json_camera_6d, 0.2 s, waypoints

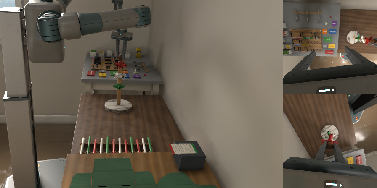R -135 -239 1726, -8 92 38, -93 -20 30, 31. L -182 -550 1974, -8 92 38, 30 38 -88, 128. Base. Camera 803, 8 -92 -38
{"right": {"position": [-0.135, -0.239, 1.726], "rotation": [-0.354, 0.331, -0.875, -0.932, -0.202, 0.301], "gripper": 0.031}, "left": {"position": [-0.182, -0.550, 1.974], "rotation": [0.951, -0.043, 0.305, 0.298, 0.381, -0.875], "gripper": 0.128}, "base": [0.000, 0.000, 0.000]}

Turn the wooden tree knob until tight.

{"right": {"position": [-0.134, -0.239, 1.726], "rotation": [-0.803, 0.169, -0.572, -0.591, -0.347, 0.728], "gripper": 0.000}, "left": {"position": [-0.182, -0.550, 1.974], "rotation": [0.951, -0.043, 0.305, 0.298, 0.382, -0.875], "gripper": 0.128}, "base": [0.000, 0.000, 0.000]}
